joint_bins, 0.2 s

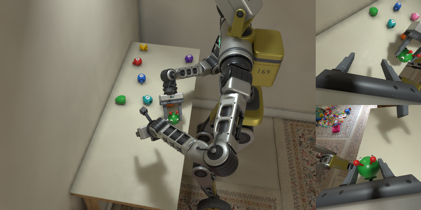R joints 8 3 -41 101 -132 86 -64, 268 102 815, -24 66 -71, 94 34 0, 55. L joints 18 81 -49 123 -101 34 -22, 366 241 877, 35 -51 -79, -82 -57 0, 78. Torso joints 448. Base. Camera 180 1029 1898, 12 -68 -73, -98 -18 0

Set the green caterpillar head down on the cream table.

140 121 103 102 130 106 130 97 128 128 128 128 128 128 128 181 128 128 128 128
